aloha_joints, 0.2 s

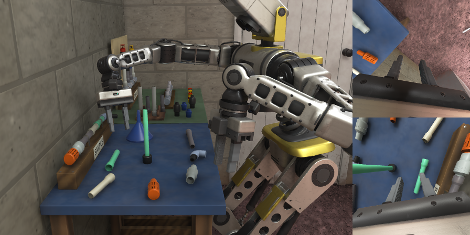R joints 96 13 -100 59 -63 76 -63, 541 -9 126, -9 33 -94, 96 26 0, 40. L joints -6 74 21 136 -98 107 -121, 303 352 133, 15 4 -99, -32 95 -1, 40. Torso joints 297. Base. Camera 551 1044 472, -18 -94 -29, -98 19 -2
[-0.101, 1.294, 0.363, 2.380, -1.717, 1.861, -2.118, 0.36, 1.676, 0.221, -1.737, 1.026, -1.098, 1.334, -1.093, 0.36, 0.297, 0.000, 0.000, 0.000]

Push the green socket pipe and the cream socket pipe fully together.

[-0.204, 1.259, 0.342, 2.359, -1.876, 1.782, -2.095, 0.36, 1.624, 0.236, -1.790, 1.040, -1.096, 1.123, -0.858, 0.36, 0.298, 0.000, 0.000, 0.000]
